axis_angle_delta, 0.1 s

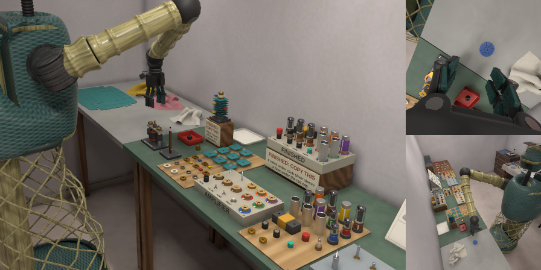R 609 64 160, -2 -1 -100, 95 32 -2, 68. Base. Camera -320 -1737 819, 52 77 -38, 83 -55 2

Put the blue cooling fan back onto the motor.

position: 1.9 4.3 -1.6; rotation: 0.17 -0.17 0.97 2.1
base: 0.0 0.0 0.0
